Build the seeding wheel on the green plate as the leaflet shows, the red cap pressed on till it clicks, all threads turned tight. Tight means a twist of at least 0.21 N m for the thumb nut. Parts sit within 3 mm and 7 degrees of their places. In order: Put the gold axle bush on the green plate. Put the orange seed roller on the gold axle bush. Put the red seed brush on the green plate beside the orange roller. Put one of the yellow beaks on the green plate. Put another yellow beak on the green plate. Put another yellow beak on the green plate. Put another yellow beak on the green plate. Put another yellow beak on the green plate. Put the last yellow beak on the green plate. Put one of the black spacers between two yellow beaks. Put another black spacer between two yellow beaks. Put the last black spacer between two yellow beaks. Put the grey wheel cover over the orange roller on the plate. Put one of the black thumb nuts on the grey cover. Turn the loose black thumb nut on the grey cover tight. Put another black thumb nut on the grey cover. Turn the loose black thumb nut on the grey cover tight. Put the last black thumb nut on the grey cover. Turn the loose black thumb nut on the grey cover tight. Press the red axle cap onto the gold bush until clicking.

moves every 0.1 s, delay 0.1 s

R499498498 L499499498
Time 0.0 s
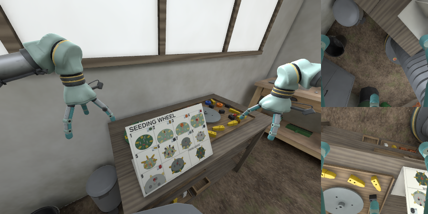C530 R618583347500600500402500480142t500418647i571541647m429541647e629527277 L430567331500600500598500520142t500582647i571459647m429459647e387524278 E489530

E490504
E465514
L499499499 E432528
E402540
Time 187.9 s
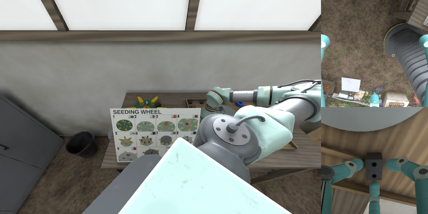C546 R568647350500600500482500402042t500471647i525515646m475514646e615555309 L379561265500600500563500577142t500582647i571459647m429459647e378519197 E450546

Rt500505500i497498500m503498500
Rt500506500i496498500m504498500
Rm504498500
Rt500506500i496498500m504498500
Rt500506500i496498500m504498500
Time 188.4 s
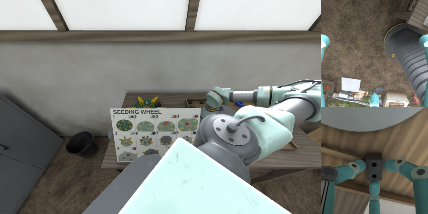C546 R568647350500600500482500402033t500476647i522513646m479513646e615555309 L379561265500600500563500577142t500582647i571459647m429459647e378519197 E450546

Rt500506500i496498500m504498500
Rt500502499i499499499m501499499
Rt500505497i494496497m506496497
R500496499t500506497i493495497m507495497
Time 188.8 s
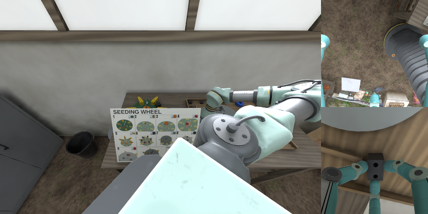C546 R568647350500600500482500402029t500479647i521513647m480512647e615555309 L379561265500600500563500577142t500582647i571459647m429459647e378519197 E450546

R496483500500498500500e500498500
R489469503500494500500t500505498
R470463511500483500500
R450466519500472500500m506497497
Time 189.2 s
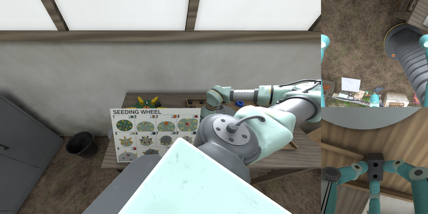C546 R567642351500600500486500401028t500480647i520512646m481511646e614554309 L379561265500600500563500577142t500582647i571459647m429459647e378519197 E450546

R433474525500463500500
R425480529500459500500e458503567
R422485530500457500500e450508567
R422488530500456501500e445511565
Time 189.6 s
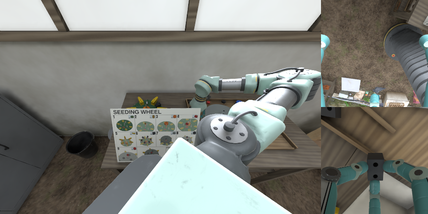C546 R547635359501600500524500403027t500480647i520512646m481511646e603553329 L379562265500600500563500577142t500582647i571459647m429459647e378520197 E450546

R421489529500456501500
R421489529500456501500
R421490529500456500500
R421490530500456500500
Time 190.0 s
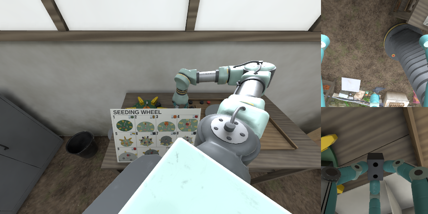C546 R522631368500600499567499426027t500480647i520512646m482511646e583556347 L379561265500600500563500577142t500582647i571459647m429459647e379520196 E450546

R421490530501455500500
R421490530501455501500
R421490530501455501500e420498530
R422490530500456501500e417497524
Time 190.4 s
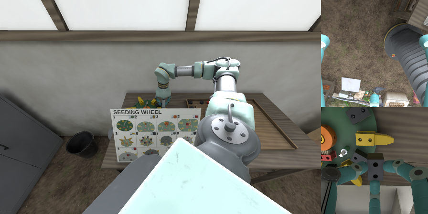C546 R497629378500600499594500466027t500480647i520512646m482511646e560558358 L379561265500600500563500577142t500582647i571459647m429459647e379519196 E450546

R421490530501456500500e415494518
R422493529501456500500
R424499528501457500500
R430507527501459500500
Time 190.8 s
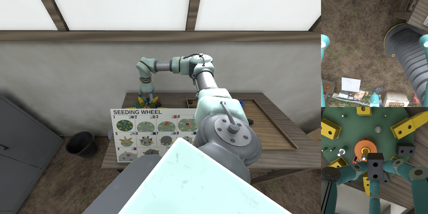C546 R472627388501600499599500514027t500480647i520512646m482511646e533556363 L379561265500600500563500577142t500582647i571459647m429459647e379519196 E450546

R443518522501467501500i493495497m505497499
R458529515501475501500
R476534508501485501500
R489531503
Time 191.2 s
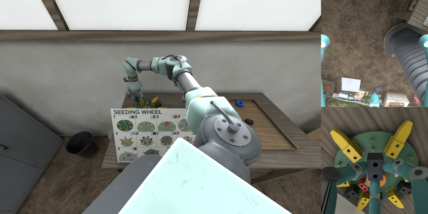C546 R454633395501600499588500547027t500480647i520512646m481512647e513561361 L379561265500600500563500577142t500582647i571459647m429459647e380519196 E450546

R497520501
R500510499
hold
hold
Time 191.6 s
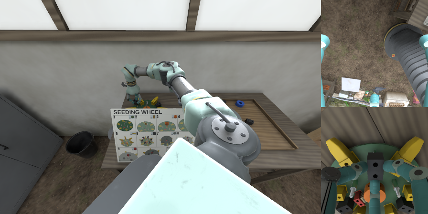C546 R452640395500600500586500551027t500480647i520512646m481511647e511564360 L379561265500600500563500577142t500582647i571459647m429459647e379519196 E450546

hold
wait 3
R502497499
hold
hold
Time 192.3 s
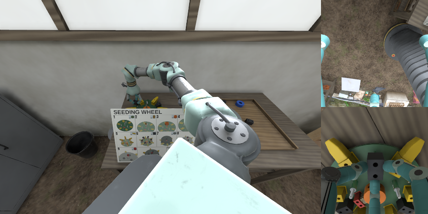C546 R452640396500600500586500551027t500480647i520512646m481511647e511564360 L379561265500600500563500577142t500582647i571459647m429459647e379519196 E450546

hold
R501499497
R500501497500499499500
R500505497
R500509497
R501512497
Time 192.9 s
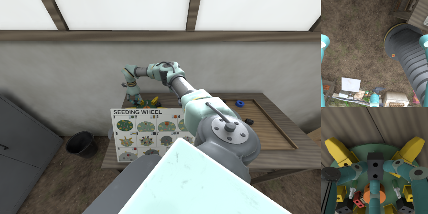C546 R452641395501600500586499551027t500480647i520512646m481511647e511565360 L379561265500600500563500577142t500582647i571459647m429459647e379519196 E450546

R501514497
R501513498
R500511498
hold
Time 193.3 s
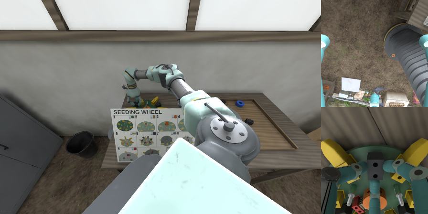C546 R452646395501600500586499552027t500480647i520512646m481511647e510567359 L379561265500600500563500577142t500582647i571459647m429459647e379519196 E450546

hold
R501499499
hold
hold
hold
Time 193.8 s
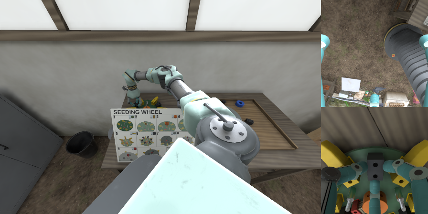C546 R452647395501600500586499552027t500480647i520512646m481511647e509568359 L379561265500600500563500577142t500582647i571459647m429459647e379519196 E450546

Rt500504499i495496498m504497498
Rt500501499i498499499m501499499
Rt500499500i501500500m499500500
Rt500498500i502501500m498501500
Rt500497500i503502500m497502500
Rt500496500i503502500m497502500
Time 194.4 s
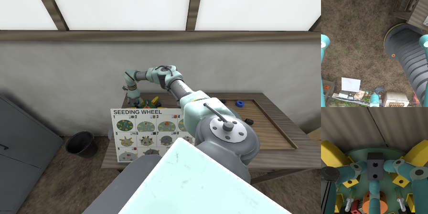C546 R452647395501600500586499552031t500478647i522513646m480512647e509568359 L379561265500600500563500577142t500582647i571459647m429459647e379519196 E450546

Rt500496500i502501500
Ri500499500
Ri499499500
R501497498
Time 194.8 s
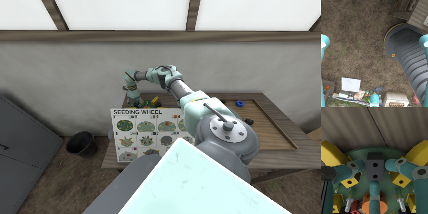C546 R452647395501600500586499552037t500474647i523513646m477514647e509568359 L379561265500600500563500577142t500582647i571459647m429459647e379519196 E450546

R501494498
R503479498500501500500
R508463497500503500500t500496500i503502500m496502500
R525452494500511500500i504502500
R546451490500520500500t500496500
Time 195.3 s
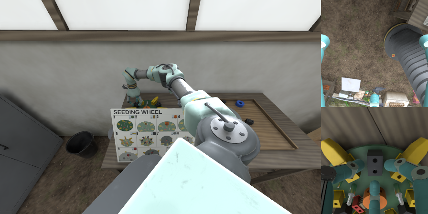C546 R453641395501600500587499550040t500472647i524514646m476514647e514563361 L379561265500600500563500577142t500582647i571459647m429459647e379519196 E450546

R567462486500529500500
R579475483500534500500
R585488482500537500500
R586495482499538500500
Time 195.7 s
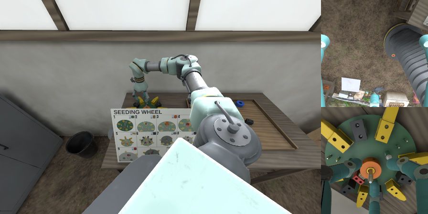C546 R473630391500600500598500522045t500469647i527515646m474516647e540557362 L379561265500600500563500577142t500582647i571459647m429459647e379519196 E450546

R587500481499539500500
R587501481499539500500
R587502481500539499500
R587502481500539499500
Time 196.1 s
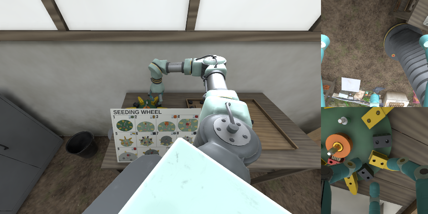C546 R500630386500600500598500479046t500469647i527515646m474516647e567557356 L379561265500600500563500577142t500582647i571459647m429459647e379519196 E450546

R587502481500539499500
R587502482500539500500
R587502482500539500500
R587502482500539500500
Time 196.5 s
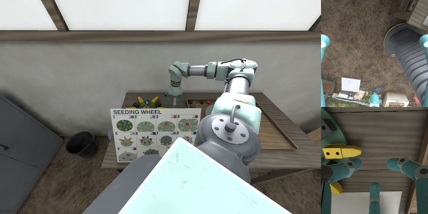C546 R528631382500600500580500440046t500469647i527515646m474516647e589555343 L379561265500600500563500577142t500582647i571459647m429459647e379519196 E450546

R587502481500538500500e551494450
R587502481500538500500e546496448
R587502481500538500500e541500448
R587503482500539500500
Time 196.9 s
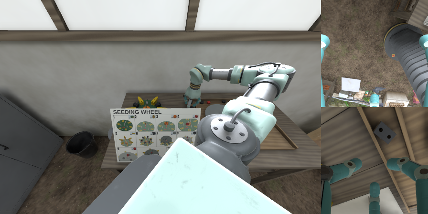C546 R556632377500600500549500413046t500469647i527515646m474516647e605553326 L379561265500600500563500577142t500582647i571459647m429459647e379519196 E450546

R587503481499539500500
R587503481499539500500e525500454
R587502482500538499500e521502457
R587503482500538499500e518505459
